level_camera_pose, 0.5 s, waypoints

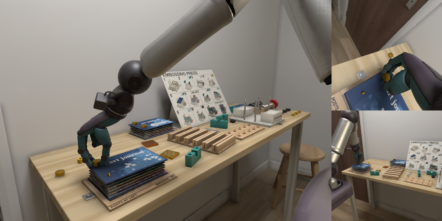R -182 232 497, 1 100 -1, -96 1 28, 16, tips 13 31 124, 24 60 125, 6 64 125, -10 40 58, -21 40 53. Base. Camera 298, -1 21 98, 100 3 0
R455558374501600499404501528016t500500500i500500500m500500500r500500500l500500500 B500500500

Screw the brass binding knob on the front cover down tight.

R455558375500600500462500592001t504509497i499497499m500493498r499502498l500501498
